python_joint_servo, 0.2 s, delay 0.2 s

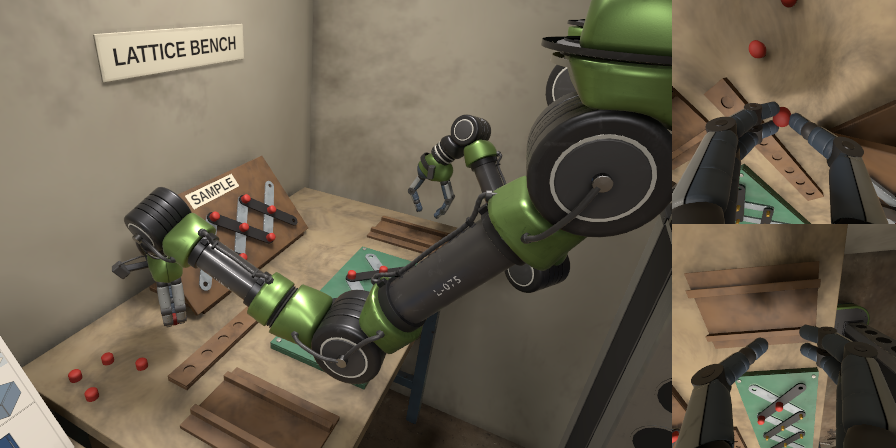R joints 35 -5 141 22 -101 156, 373 -375 96, -1 0 -100, -100 -1 1, 35, tips 0 -26 145, 12 25 146, -12 26 147. L joints 7 30 86 25 -89 139, 668 250 57, -5 4 -100, 77 -63 -7, 9, tips 0 13 144, 12 -13 147, -12 -12 146. Torso joints 566. Base. Camera 119 702 613, 39 -79 -47, -88 -46 5
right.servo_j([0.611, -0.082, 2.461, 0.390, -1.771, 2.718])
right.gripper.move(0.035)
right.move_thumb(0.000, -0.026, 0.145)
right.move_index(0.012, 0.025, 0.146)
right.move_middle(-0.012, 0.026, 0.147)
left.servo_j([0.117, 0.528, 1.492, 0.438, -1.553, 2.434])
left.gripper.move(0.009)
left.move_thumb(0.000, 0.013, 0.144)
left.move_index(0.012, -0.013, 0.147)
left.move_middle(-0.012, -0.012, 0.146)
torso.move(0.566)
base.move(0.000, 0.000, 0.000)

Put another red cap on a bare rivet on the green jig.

right.servo_j([0.610, -0.081, 2.460, 0.389, -1.770, 2.718])
right.move_index(0.012, 0.024, 0.147)
right.move_middle(-0.012, 0.025, 0.147)
left.servo_j([-0.029, 0.316, 1.836, 0.455, -1.694, 2.466])
left.gripper.move(0.000)
left.move_thumb(0.000, -0.001, 0.138)
left.move_index(0.012, -0.001, 0.142)
left.move_middle(-0.012, -0.002, 0.142)
